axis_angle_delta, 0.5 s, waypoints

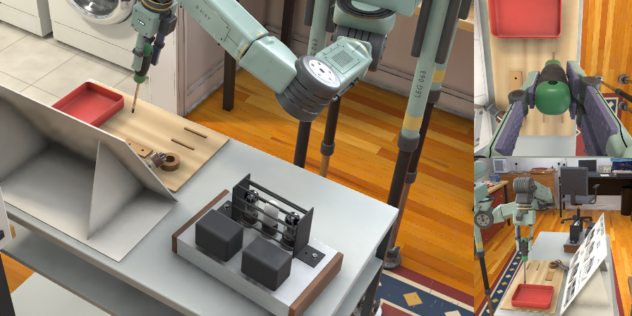R 525 -383 177, -1 -26 -97, -100 8 -1, 31. Base. Camera 1631 356 1037, -69 -32 -65, -45 89 4

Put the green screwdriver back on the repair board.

position: 0.5 5.0 -2.9; rotation: 0.13 0.34 0.93 0.8; gripper: 3.0
base: 0.0 0.0 0.0
